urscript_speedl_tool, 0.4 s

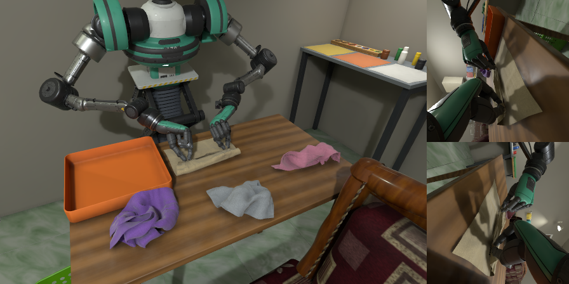R -86 517 667, 30 73 -61, 93 -11 34, 0, tips 15 41 123, 16 55 125, 6 45 63, -10 43 56, -22 42 51. L 46 518 735, 31 75 -59, 81 12 58, 0, tips 15 -41 123, 16 -56 125, 7 -45 62, -10 -43 56, -22 -42 51. Base. Camera 541, 0 56 83, 100 -1 0

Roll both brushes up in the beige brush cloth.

speedl(in_tool([0.010, 0.002, -0.007, -0.03, -0.14, 0.00]), a=5) # right
rq_move(255) # right
set_thumb([-0.004, -0.034, 0.011]) # right
set_index([-0.006, 0.034, 0.010]) # right
set_middle([0.000, -0.004, 0.016]) # right
set_ring([0.000, -0.007, 0.017]) # right
set_little([0.000, -0.004, 0.014]) # right
speedl(in_tool([0.011, -0.002, -0.007, 0.04, -0.13, -0.01]), a=5) # left
rq_move(255) # left
set_thumb([-0.001, 0.013, 0.006]) # left
set_index([-0.001, -0.012, 0.006]) # left
set_middle([0.000, 0.000, 0.003]) # left
set_ring([-0.002, 0.002, 0.003]) # left
set_little([0.000, 0.000, 0.000]) # left
set_base([0.000, 0.000, 0.000])
